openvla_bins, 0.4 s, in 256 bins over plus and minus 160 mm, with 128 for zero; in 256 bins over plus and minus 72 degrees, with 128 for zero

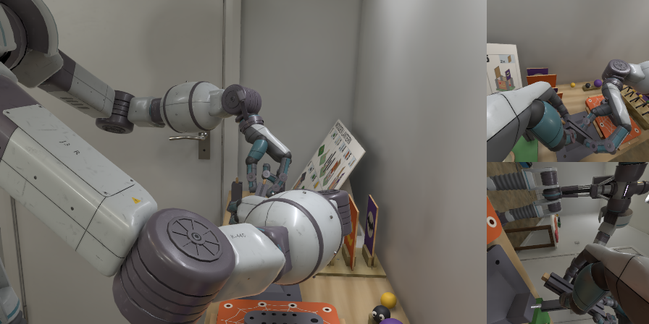R 15 146 1145, -16 31 94, -94 -35 -5, 23, tips 21 34 153, 30 78 155, 5 78 155. L 46 64 1194, -28 89 -35, -96 -28 4, 8, tips 22 -37 153, 24 -78 154, 9 -54 85. Base. Camera 1414, 2 -96 -27

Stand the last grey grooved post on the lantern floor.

129 126 121 128 128 128 69 128 123 128 128 134 128 128 133 128 128 128 128 128 128 128 0 128 128 128 128 128 128 128 128 125 128 128 128
